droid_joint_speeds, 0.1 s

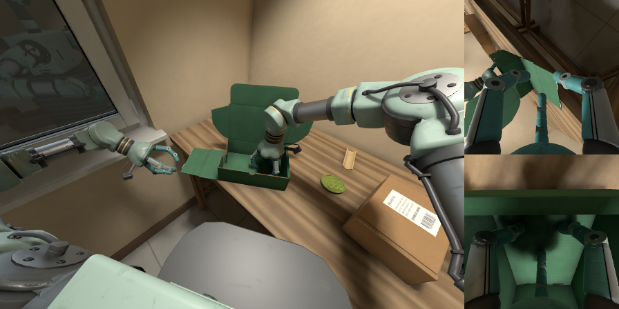R joints 108 1 -128 77 -79 71 67, 536 10 18, 0 1 -100, -90 43 1, 62, tips 0 -39 147, 34 20 146, -34 19 147. L joints 27 84 -38 101 -65 71 92, 410 355 49, 21 -77 -60, -32 53 -79, 44, tips 0 30 146, 26 -15 147, -26 -15 146. Torso joints 257. Base. Camera 102 26 496, 68 20 -70, 29 -96 0

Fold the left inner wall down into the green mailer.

[0.00, 0.00, 0.00, 0.00, 0.00, 0.00, 0.00, 0.56, 0.000, 0.000, 0.000, 0.000, 0.000, 0.000, 0.000, 0.000, 0.000, -0.23, -0.11, -0.13, -0.07, 0.06, -0.34, 0.01, 0.69, 0.000, 0.000, 0.000, 0.000, 0.000, 0.000, 0.000, 0.000, 0.000, 0.000, 0.000, 0.000, 0.00]
